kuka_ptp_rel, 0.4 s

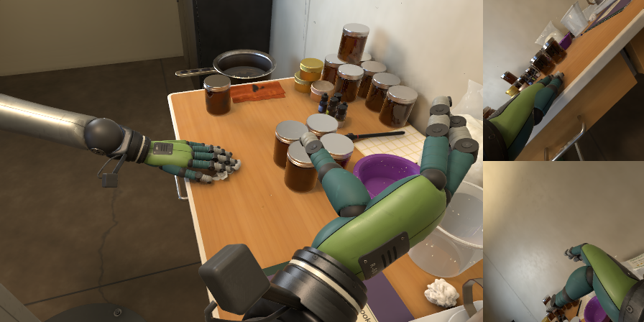R joints -7 42 -11 100 26 24 89, 538 -277 1000, 55 83 9, 75 -54 38, 96, tips 15 -12 123, 21 106 124, 4 106 125, -13 107 122, -28 104 102. L joints -3 13 -32 81 -15 -15 23, 472 74 633, 36 -8 -93, -83 42 -36, 29, tips 56 -104 74, 27 -143 97, 4 -153 102, -18 -144 97, -39 -121 88. Camera 314 -427 1181, 36 64 -68, 87 -49 1

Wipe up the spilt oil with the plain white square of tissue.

L: GRIP(14.3)
